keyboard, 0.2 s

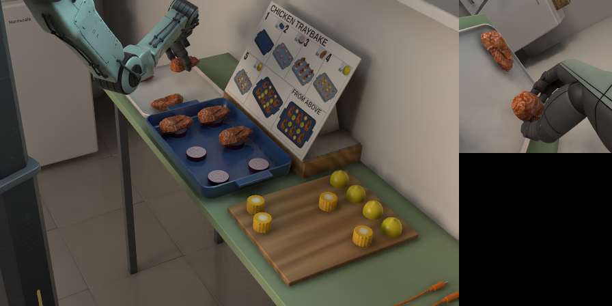R -127 966 1924, 29 94 19, -54 0 84, 49, tips 20 22 149, 31 91 150, 8 89 150, -13 51 67. Base. Camera 1900, 1 56 83, 100 -2 0

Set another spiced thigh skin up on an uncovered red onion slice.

> d21 r3 s43 x15
